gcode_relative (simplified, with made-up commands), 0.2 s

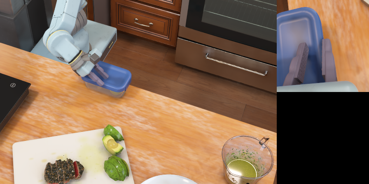R 373 -359 81, 76 -3 -64, -3 -100 1, 24. Camera 837 -1274 1244, -22 61 -77, 93 37 3

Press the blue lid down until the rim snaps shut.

G91 G1 X0.0 Y0.2 Z0.4 A0.0 B0.0 C0.0 S25.2
